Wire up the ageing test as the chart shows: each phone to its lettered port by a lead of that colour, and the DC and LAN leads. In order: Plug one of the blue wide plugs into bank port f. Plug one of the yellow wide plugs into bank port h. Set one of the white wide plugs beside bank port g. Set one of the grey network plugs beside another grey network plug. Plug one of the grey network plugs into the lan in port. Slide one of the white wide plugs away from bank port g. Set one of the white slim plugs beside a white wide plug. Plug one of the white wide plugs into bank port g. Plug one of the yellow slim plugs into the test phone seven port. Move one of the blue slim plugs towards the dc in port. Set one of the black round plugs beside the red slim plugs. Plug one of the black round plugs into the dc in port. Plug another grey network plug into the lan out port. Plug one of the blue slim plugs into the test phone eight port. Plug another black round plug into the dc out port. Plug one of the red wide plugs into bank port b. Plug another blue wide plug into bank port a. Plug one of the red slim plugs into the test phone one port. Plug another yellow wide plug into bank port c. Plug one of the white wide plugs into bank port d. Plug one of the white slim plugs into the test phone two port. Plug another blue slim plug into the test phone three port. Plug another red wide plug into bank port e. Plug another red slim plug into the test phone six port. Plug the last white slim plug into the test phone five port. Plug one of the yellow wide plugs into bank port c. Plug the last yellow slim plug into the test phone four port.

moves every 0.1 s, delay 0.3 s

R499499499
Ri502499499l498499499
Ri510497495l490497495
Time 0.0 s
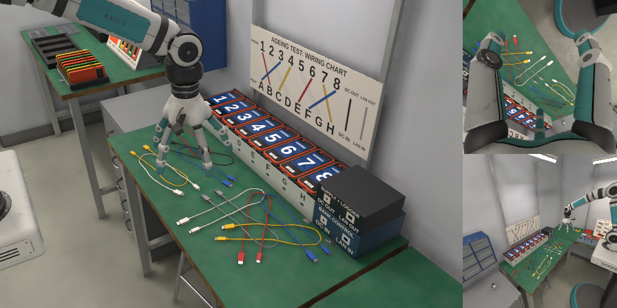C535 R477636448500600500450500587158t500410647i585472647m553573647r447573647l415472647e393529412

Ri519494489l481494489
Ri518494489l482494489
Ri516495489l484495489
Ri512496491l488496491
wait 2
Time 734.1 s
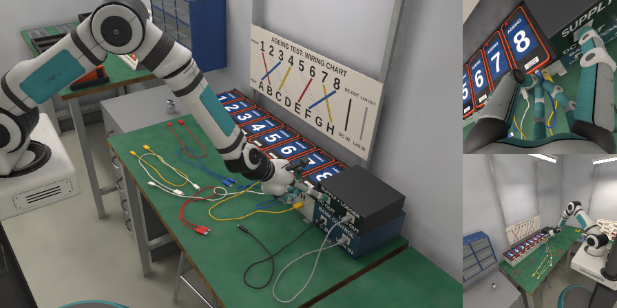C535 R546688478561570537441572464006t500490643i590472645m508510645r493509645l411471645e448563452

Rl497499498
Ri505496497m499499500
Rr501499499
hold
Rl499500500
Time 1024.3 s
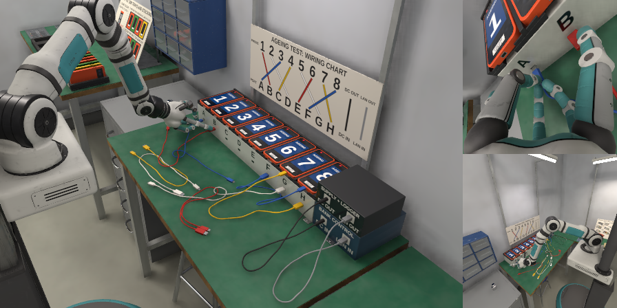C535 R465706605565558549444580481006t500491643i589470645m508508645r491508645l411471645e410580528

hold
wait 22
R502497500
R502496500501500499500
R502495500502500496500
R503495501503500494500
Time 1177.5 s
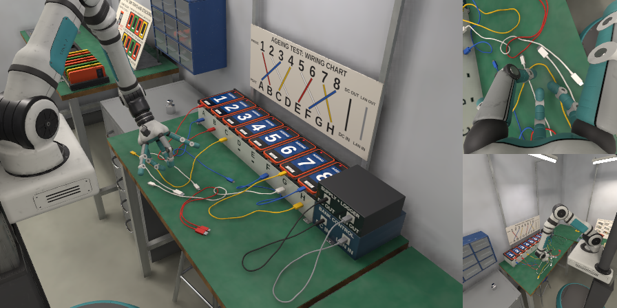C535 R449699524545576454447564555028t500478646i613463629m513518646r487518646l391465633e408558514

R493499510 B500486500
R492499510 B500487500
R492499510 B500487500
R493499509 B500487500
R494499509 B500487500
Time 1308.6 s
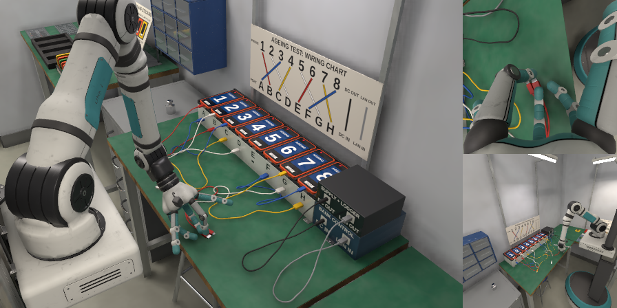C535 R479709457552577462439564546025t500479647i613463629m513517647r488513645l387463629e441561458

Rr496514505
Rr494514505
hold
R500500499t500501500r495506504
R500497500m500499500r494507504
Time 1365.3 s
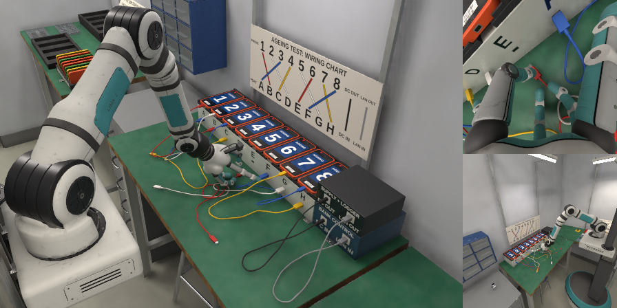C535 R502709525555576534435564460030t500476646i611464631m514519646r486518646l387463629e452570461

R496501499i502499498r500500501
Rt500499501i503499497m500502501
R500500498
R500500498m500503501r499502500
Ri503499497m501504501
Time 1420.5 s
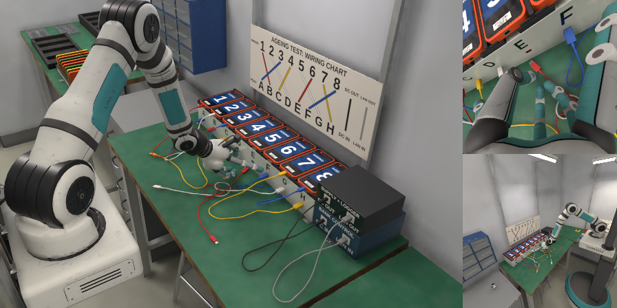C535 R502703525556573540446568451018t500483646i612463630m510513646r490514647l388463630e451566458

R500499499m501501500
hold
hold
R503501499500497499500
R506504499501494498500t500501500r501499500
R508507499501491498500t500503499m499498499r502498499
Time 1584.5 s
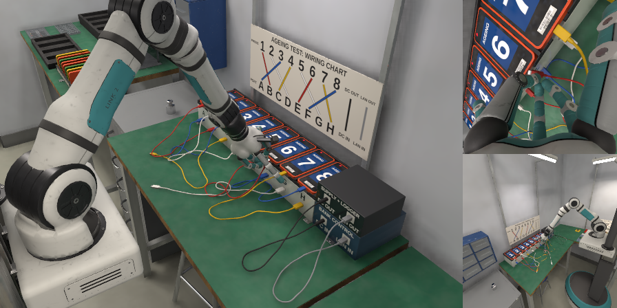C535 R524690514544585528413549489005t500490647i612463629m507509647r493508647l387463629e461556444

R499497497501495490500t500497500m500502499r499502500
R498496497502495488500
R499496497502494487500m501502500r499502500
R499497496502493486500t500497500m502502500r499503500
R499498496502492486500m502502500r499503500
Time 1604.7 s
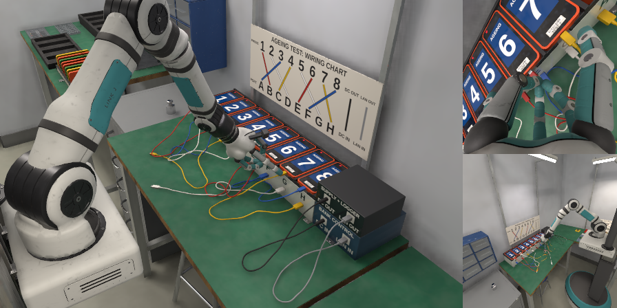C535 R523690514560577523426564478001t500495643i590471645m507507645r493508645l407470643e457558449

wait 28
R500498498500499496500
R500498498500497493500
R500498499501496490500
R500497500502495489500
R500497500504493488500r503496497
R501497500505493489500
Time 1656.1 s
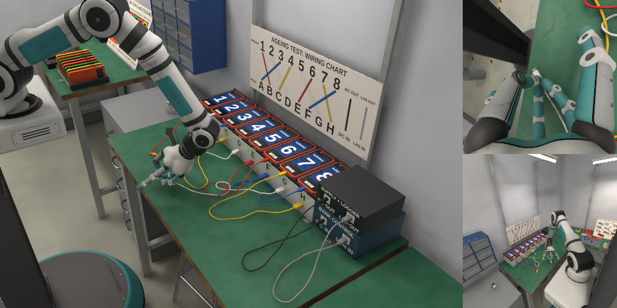C535 R444704514438576520573565477001t500493643i589471645m508506644r492505644l411471645e424573507

R515488521501516501500
R518487520502518501500
R520487519502519502500
R521487518502520502500
R523487515502521501500
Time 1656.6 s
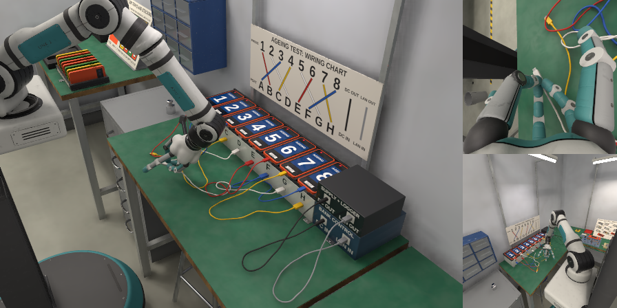C535 R452698527444574537561567459001t500493643i589471645m508506644r492505644l411471645e424572508

R525488512503522501500
R527489509503522501500
R528489508503522501500
R529489508503523500500
R528489508503523500500
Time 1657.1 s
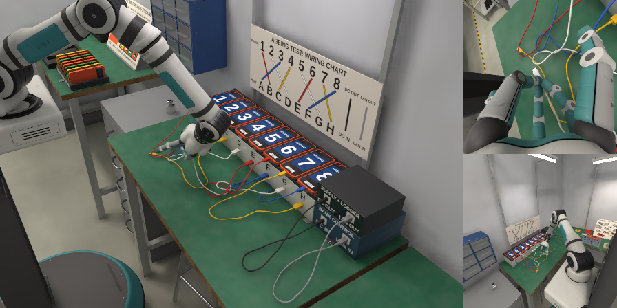C535 R466692536460571559539571441001t500493643i589471645m508506644r492505644l411471645e423571507

R527489504502525500500
R526490500502527500500
R524492494502530500500
R523493489502533500500
R522494487502534499500
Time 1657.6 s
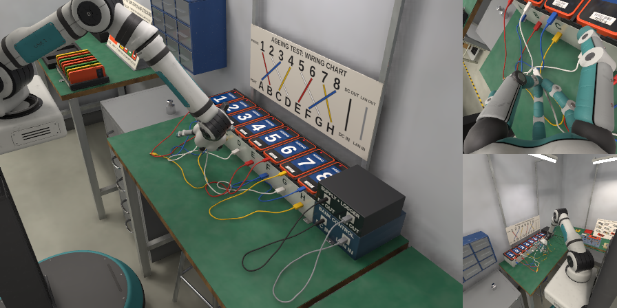C535 R482686539489567573510574433001t500493643i589471645m508506644r492506644l411471645e421569504

R521495487502534499500
R519498487501533499500
R517501488500531499500
R515504489500529499500
R513505490500526499500
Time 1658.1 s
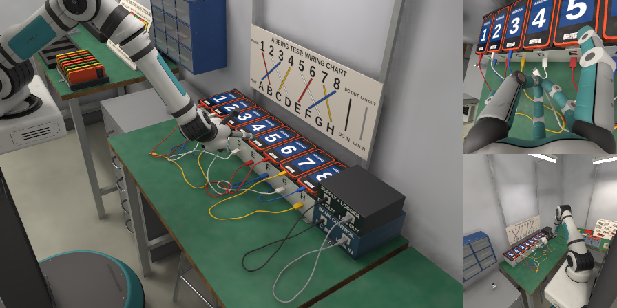C535 R496683533534564569471577443001t500493643i590471645m508506644r492506644l411471645e416562501

R509504492499520500500
R505502495499513500500
R502500498499506500500
hold
hold
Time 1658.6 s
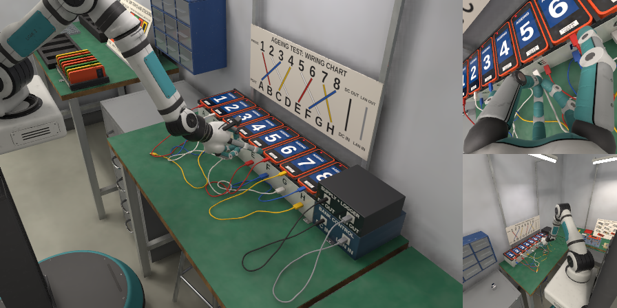C535 R505685527561564547449577461001t500493643i590471645m508506644r492506644l411471645e414558505

hold
hold
hold
hold
hold
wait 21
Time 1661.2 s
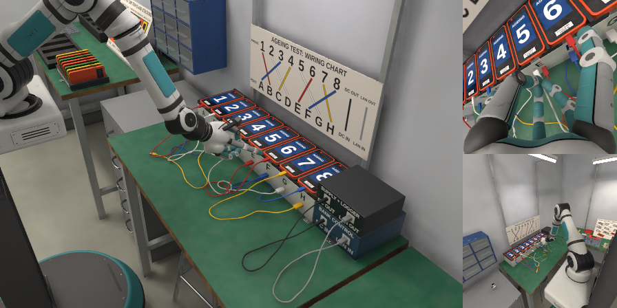C535 R505686527562565544447576462001t500493643i590471645m508506644r492506644l411471645e414558506

R502500502502502499500
R504502503504503498500
R505503505505503498500
R506502505506503497500
R505502505505502498500r504499499
R504502504503502498500
R504501503
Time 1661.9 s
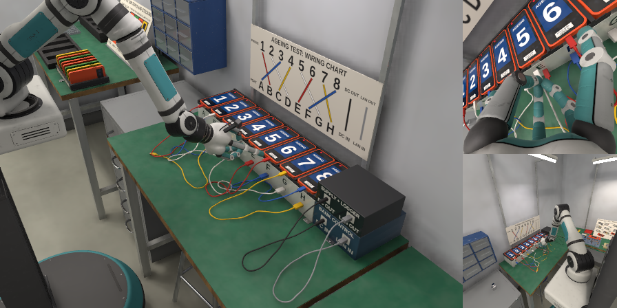C535 R507687528565561545448579468001t500493643i590471645m508506644r492506644l411471645e415560506

R502500503
R501500502r504499498
R501500501
hold
hold
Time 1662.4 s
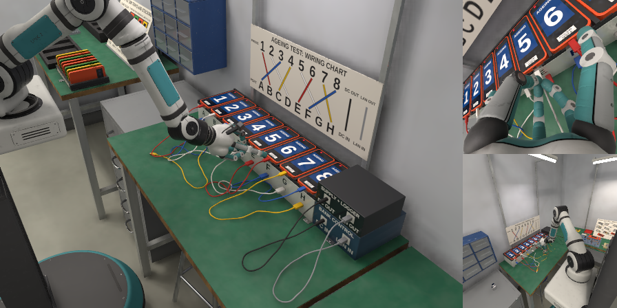C535 R510688530568557546449582473001t500493643i590471645m507506644r492506645l411471645e418563507

hold
hold
hold
hold
hold
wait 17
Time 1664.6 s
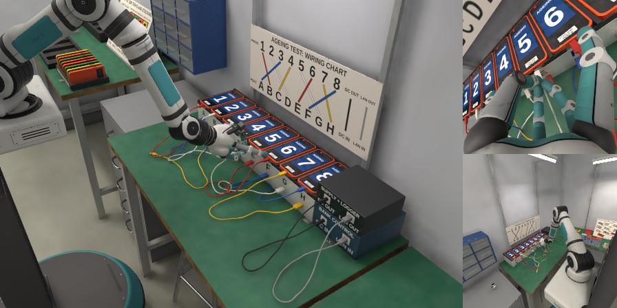C535 R510688531568557546449582474001t500493643i590471645m507506644r492506644l411471645e418563507

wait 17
R499499501499500499500
R499499501498500497500
R498500501497500496500
R498500501497500496500
R499500501497500495500
R499500501497500495500
R499500501497500496500
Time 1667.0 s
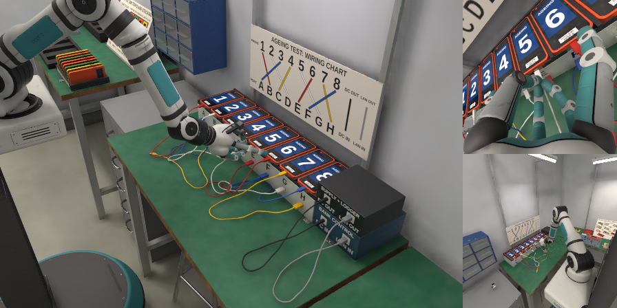C535 R510688531570556545452583471001t500493643i590471645m507506644r492505644l411471645e418563508

R499499501497500497500
R499499501498500498500
hold
R499499500
hold
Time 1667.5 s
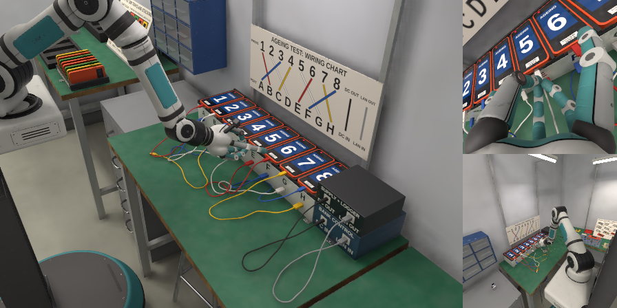C535 R510689531574553542458584467001t500493643i590471645m507506644r492506644l411471645e419564509

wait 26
R500499501
hold
R500500501
hold
R500500501
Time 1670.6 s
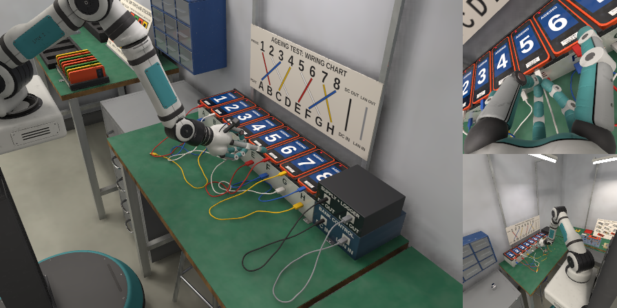C535 R511688532574553541459584466001t500493643i590471645m507506644r492506644l411471645e419564509

R500500501
hold
hold
hold
hold
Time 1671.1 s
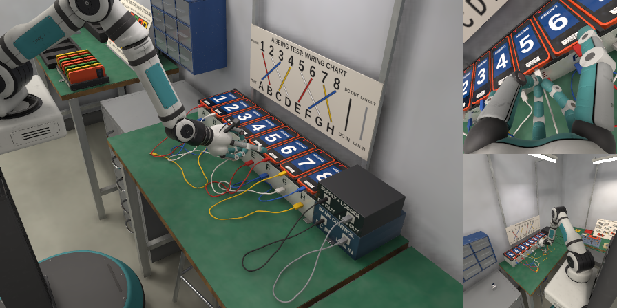C535 R511689532574553541458584466001t500493643i590471645m507506644r492506644l411471645e419564509

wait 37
R499499500
hold
R498499499499500499500
R498499500498500498500
R498499500497500498500
R498499500496500498500
R498499501496500498500
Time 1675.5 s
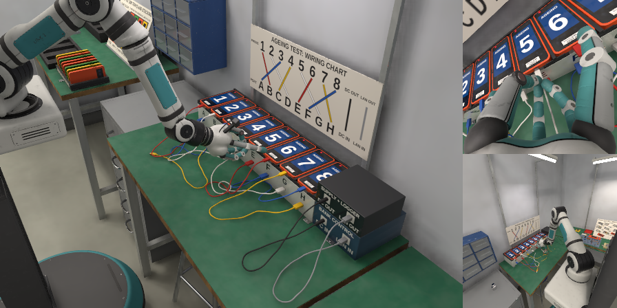C535 R511689532575553541459584465001t500493643i590471645m507506644r492506644l411471645e419564510

R499499501497500498500
hold
hold
R500499501
R501499501
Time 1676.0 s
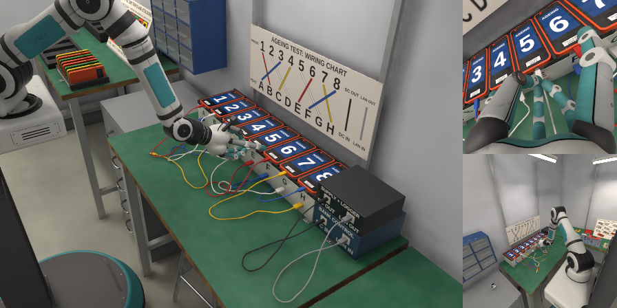C535 R510689532576553538462583460001t500493643i590471645m507506645r492506644l411471645e419564511

R501499501500500499500
hold
hold
hold
hold
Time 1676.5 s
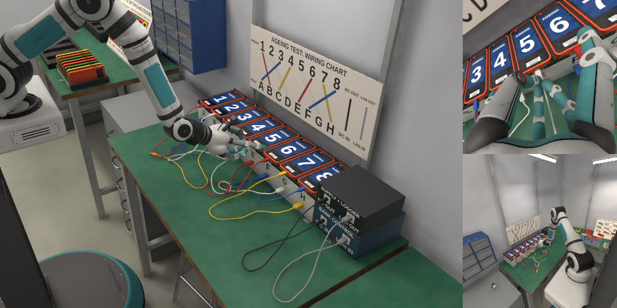C535 R511689533577552538463584460001t500493643i590471645m507506645r492506644l411471645e419564511

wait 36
R500498500
hold
R501498499
hold
R502499500
hold
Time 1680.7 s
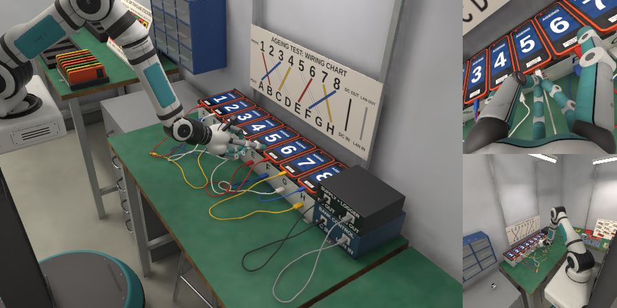C535 R511689533577552538463584460001t500493643i590471645m507506645r492506644l411471645e419564511

Rm496498498
hold
hold
hold
hold
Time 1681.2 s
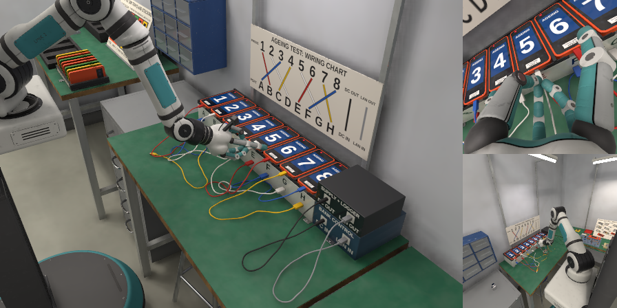C535 R511689532577552538463584460002t500493643i590471645m507506645r492506644l411471645e419564511

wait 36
R499498500
R498498499
R498499499
R498500499
Rt500497502m499502501r501502501l499500499
Rt500495503i523492484m500504502r500504502l477493484
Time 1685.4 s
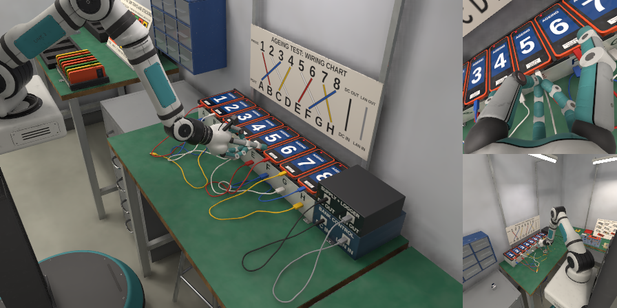C535 R511689532577552538463584460000t500493643i590471645m507506644r493506644l411471645e419564511

hold
Rt500501500i516495489m498499500r502500500l484495489
Rt500506497i499501501m496496497r504496497l501500501
Rt500500501i503499498m499500500r501500500l497499497
Rt500498501m499500500l497499497
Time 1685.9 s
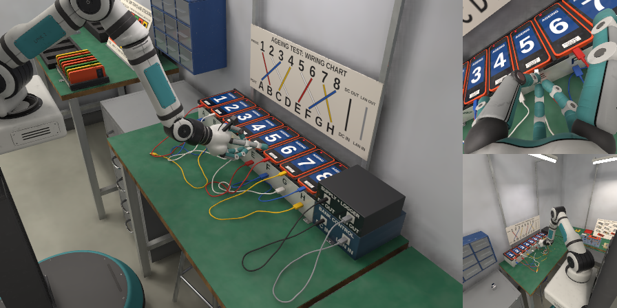C535 R511689532577552538463584460007t500489646i609464632m507509646r493509646l392465633e419564511

Rt500501500i501500499m498499499r502499499l498499499
Rt500498501i501500499m500501501r500502501l498499498
R498498501502501500500i502500498
R498497501503502500500t500495502i503499498m501503501r499503501
R498496501504503500500t500496501i504499496m501503500r499503500
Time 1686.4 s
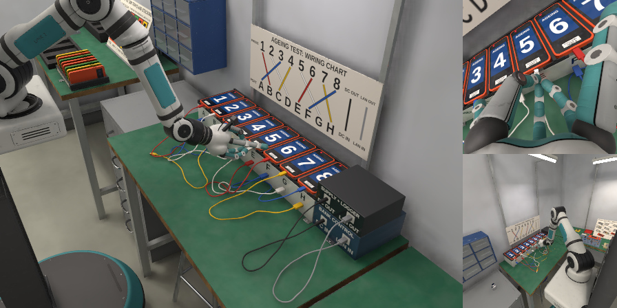C535 R511689532577552538463584460003t500491645i610464632m507508646r493508646l388464630e419564511

R498496501505504499500t500498500i502499498m500501500r500501500
R497496502506505499500t500496500m502503500r498503500
R497497503506505499500t500499500m501501500r499501500
R497498503506504497500t500496500m503504500r498504500
R497499503506504497500t500499500m501501500r499501500
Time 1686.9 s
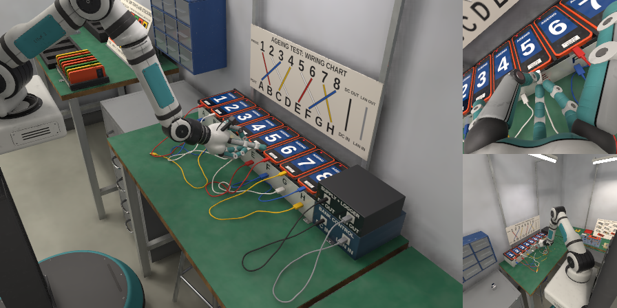C535 R510688533579549537461586468011t500486647i613463629m508511647r492511647l387463629e419564511

R497499503506504497500t500496500m503504500r498504500
R498499503505504497500t500499500m501501500r499501500
R498500503504504497500t500496500m503504500r497504500
R498499502504503497500t500494500m503505500r496505500
Rm503505500
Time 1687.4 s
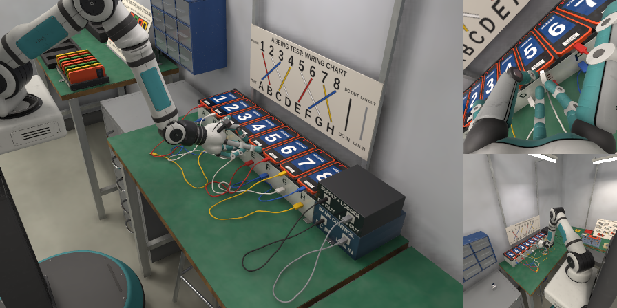C535 R509687535584541536463591481020t500482647i613463629m511514647r490514646l387463629e420566513

Rm502503500
hold
hold
hold
R500501500t500499500m501501500r500501500
R502503501r499501500
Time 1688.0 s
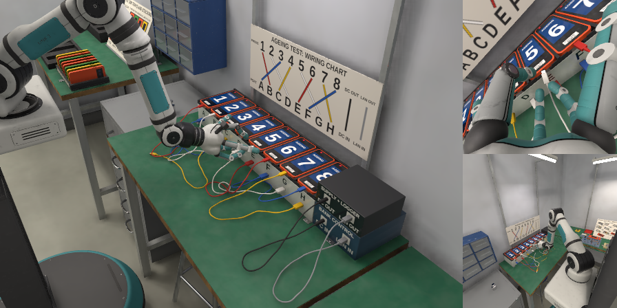C535 R509687535586537534465593486033t500476647i613463629m514520647r486520646l387463629e421567514

R503504501t500499500
R503504501
R502504500
R501503500t500501500
R501503500m500499500r501499500
R501503500t500502500m499498500
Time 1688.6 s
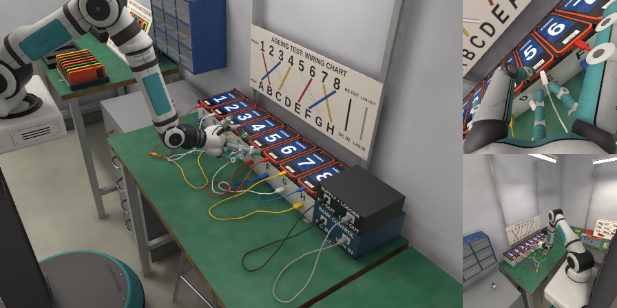C535 R510689536586537534465593486035t500475647i613463629m515521647r485520646l387463629e422569514

R500502500t500502499m499499499
R499501499t500505498i498501502m497496498r503497498l502501502
R498501499t500503500i500500499m498498500r502498500l499500500
Rt500501500i500500499m499500500r500499500l500500501
R498501500t500503499i498501501m498498499r502497499l503501503
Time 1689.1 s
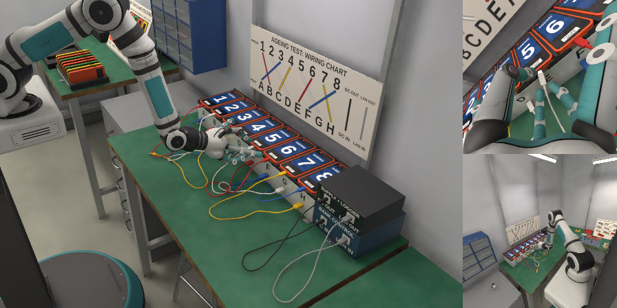C535 R512691536586537534465593486032t500476647i613463629m514519647r486520646l387463629e424571514

Rt500501501i501500499m499499501r501499501l501500500
R498501500t500503501m499497501r502497501
R499501499t500503501i502499499m499497501
R499501499t500504500m497496500r503496500
R499501499t500503499i499500501m498498499r502497499l496499497
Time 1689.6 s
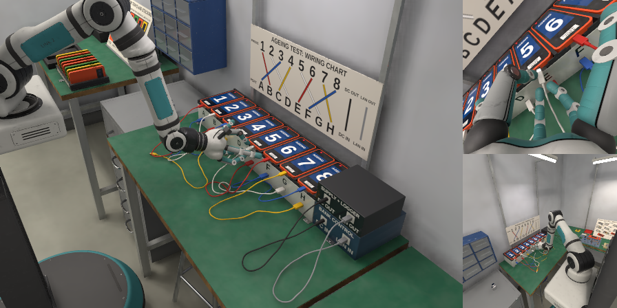C535 R511692536586537534465593486024t500481646i611464630m512517646r488517646l391464632e424572514

R498501500t500501500i499500501m499499500r501499500l496499496
Rt500503500m498497500r502497500
R498500500t500501499m499499499r501499499
R499501499t500505498i498501502m497496498r503496498l502501502
R499500499t500507497i494502506m496495497r504494497l506502505
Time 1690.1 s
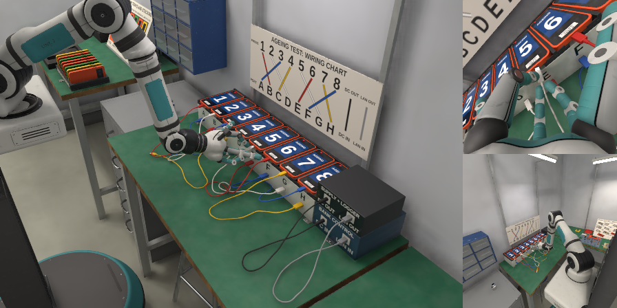C535 R511693536586537534465593486016t500485646i612463630m510513646r490513647l389464631e424573514

Rt500506497i493502506m496495497r504495497
Rt500502499i493502506m497497498r503497498l506502505
Ri495502504m497499499l506502505
Rr503499499l506502504
Rl506502504
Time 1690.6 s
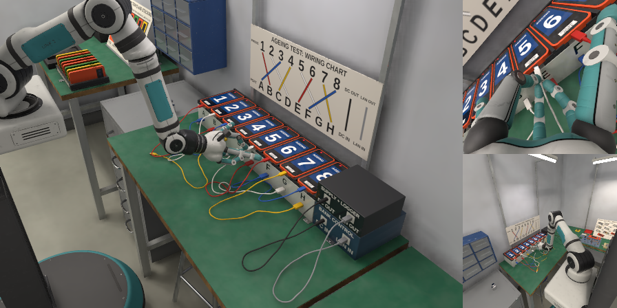C535 R511694535586538534465593486007t500491644i607465634m509509645r492509645l393465634e425573514

Ri499500501l506502504
Ri498500501l506502504
Ri499500501l505502503
Rl504501502
Rm497498499
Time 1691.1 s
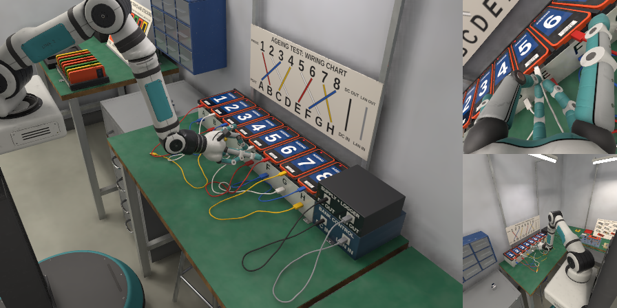C535 R511694535586538534465593486007t500491644i602467638m509509645r492509645l401468640e425573514

Rl502501501
Rm497498498r503498498l502501501
R500498499499499501500t500501499l502501501
R500498499498497503500i500500499r504497498l502501501
R500497499497496504500l502501501
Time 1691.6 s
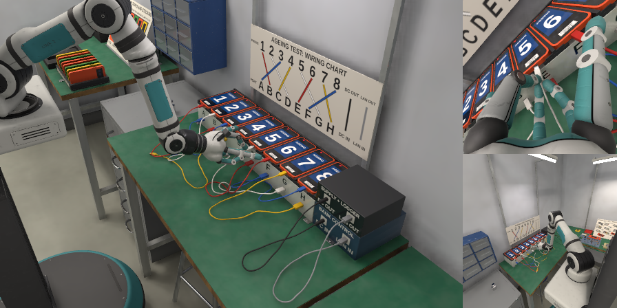C535 R511694535586538534465593486007t500491644i600467640m508509646r492509646l407470643e425573514

R500497499497496505500t500502499m496497498l502500501
R500497499497496505500i502500499l502500501
R500497498497496504500
R500497498497496504500
R500496498497496505500
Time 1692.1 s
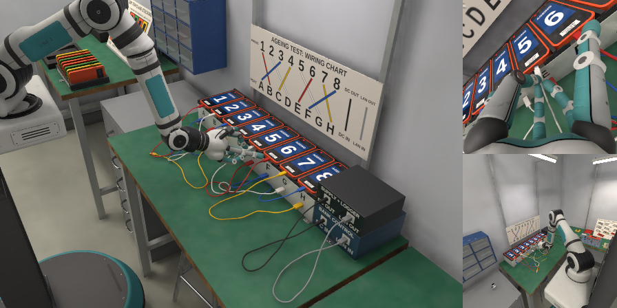C535 R511693535581545537460589480006t500491643i596469642m509509645r492509645l410471644e423570513

R500496499497495505500
R501497499496495505500
R501497499497496504500
R500497499498497504500
hold
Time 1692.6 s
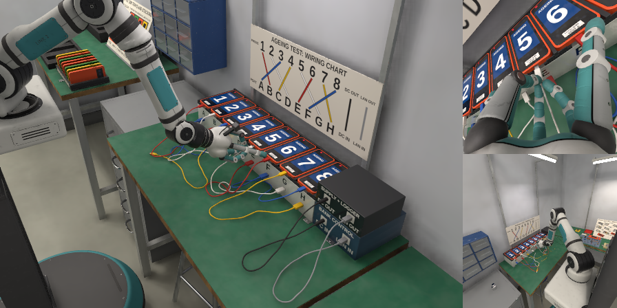C535 R511692534574554541455584471005t500492643i599468641m508509645r492509645l411471645e421567511

hold
hold
hold
Rt500501500m497498498
R500499500499500500500t500500501i501499499m497499499r503499499l499500499
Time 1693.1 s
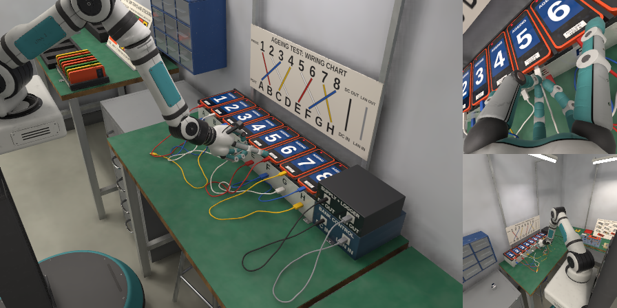C535 R511692534570558542452581467005t500492643i599468640m508509645r492509645l411471645e420565510

Ri502499499l497499499
hold
Rt500501500i502499498m496497498r504497498l497499499
R500499500500498501500t500502499i501500499r504496497l500500499
R500498500499497502500t500503499i498501501m495496497r505496497l501500500
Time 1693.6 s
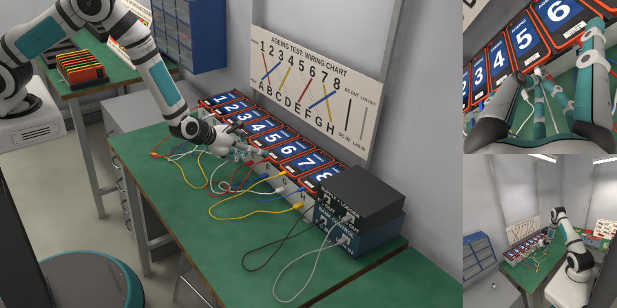C535 R511692534570558541452581467006t500492644i600468640m509509646r492509646l409470644e419565511

R501497499498496504500t500501500i496501502m497498498r504497498
R501497499497496504500i497501502l497499499
R502498499497496504500m497497498l496499498
R502498499497496504500m496497498l496499498
R502497499497496505500
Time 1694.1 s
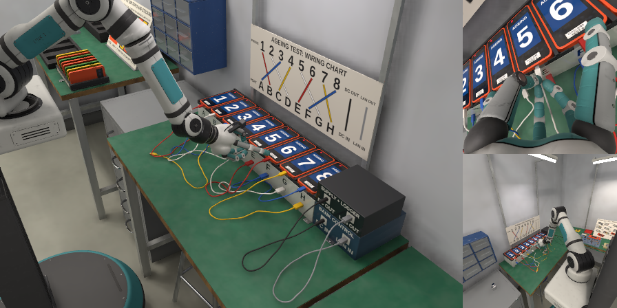C535 R511691534566562543450578463006t500493644i598468641m508510646r492510646l408470644e419564510

R502497499497496505500i501500499l498499499
R503497499497496505500
R503497499497496505500
R503497500497496505500
R503497500497497504500
